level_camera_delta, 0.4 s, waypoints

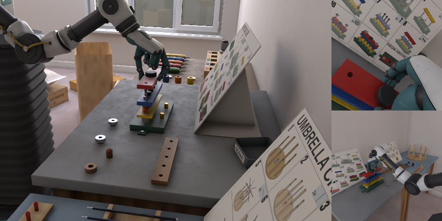R -35 290 938, 0 100 1, 99 0 -16, 38, tips 14 20 124, 24 73 125, 6 74 125, -10 44 55, -22 42 50. Base. Camera 1232, 1 40 92, 100 -3 0

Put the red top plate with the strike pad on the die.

R501501500500500500485t502530490i499485497m500485495r500499500l500500500 B500500500
